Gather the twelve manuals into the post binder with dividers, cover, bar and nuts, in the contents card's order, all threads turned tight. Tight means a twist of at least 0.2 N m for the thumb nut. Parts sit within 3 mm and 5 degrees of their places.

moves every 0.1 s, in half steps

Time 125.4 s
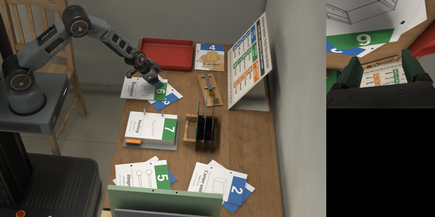C546 R494846633553582521482486597075e415742602

R496504502500498500500
hold
hold
hold
hold
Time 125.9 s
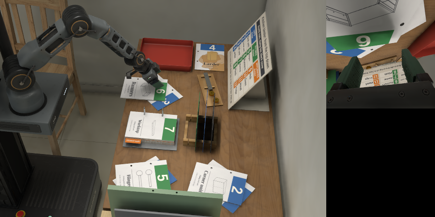C546 R493847633553582521482486597075e415742602

R489500502500496496484
R463496505498486482500
R436492506494478465500
R417490503485472450500
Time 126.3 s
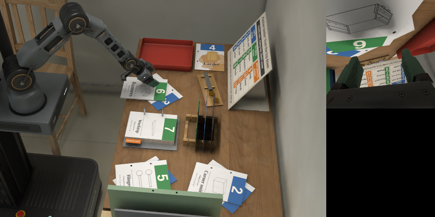C546 R485846635561575527469490595071e413739602

R408492498467472441500
R413494501455476445471
R424496503447480449500
R430496502440484452482
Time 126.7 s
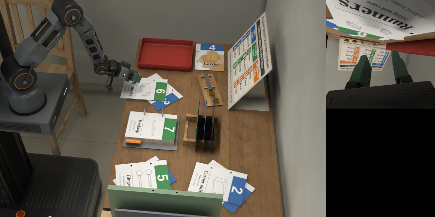C546 R467844635583553518458536583036e406736610

R436496504438486455500
R440496504434488458500
R443496504433490459500
R447498504432494461500
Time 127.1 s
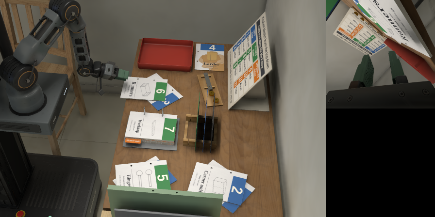C546 R455843636595531505471580552032e400742624

R450506504431498463500
R457514503435500465500
R472520503444504469500
R486526500455508473500
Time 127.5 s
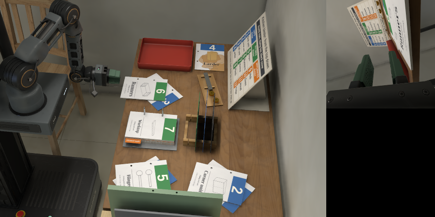C546 R447846636600507494494599510032e396756637

R496528500472508484500
R499524502485504490500
R500512500
hold
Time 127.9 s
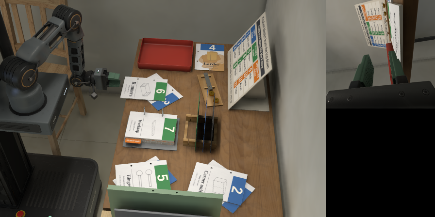C546 R447850636600500491500600500032e396765640

hold
R500500500
R500504500
R501512498
R502522497499502502500
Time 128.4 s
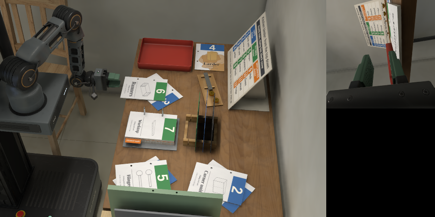C546 R447851636600500491500600500032e397766641

R503538495
R507546497
R521536497
R531520496
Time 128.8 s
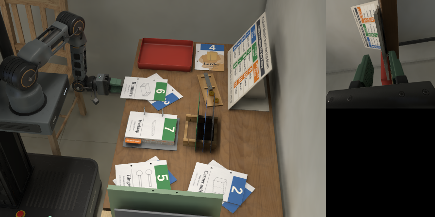C546 R449859635599500490500600500032e399774641

R531508496
R523502498
R511500498
hold
